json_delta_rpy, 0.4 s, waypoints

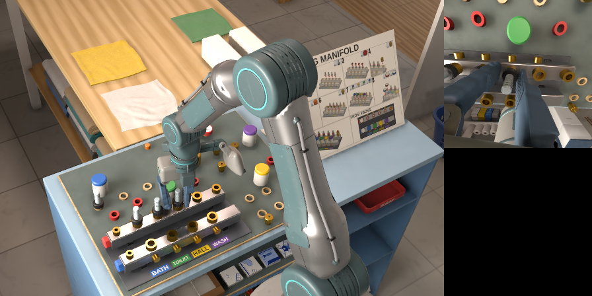R 468 63 80, -1 1 -100, -24 -97 -1, 32. Base. Camera -330 502 1172, 59 -40 -70, -52 -85 5

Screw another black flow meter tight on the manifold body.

{"arm": {"position": {"x": 2.1, "y": 1.1, "z": 0.2}, "rotation": {"roll": 0.0, "pitch": 0.1, "yaw": 7.5}, "grip": 0.20}, "base": {"forward": 0.2, "left": 0.2, "turn_left": 0.0}}
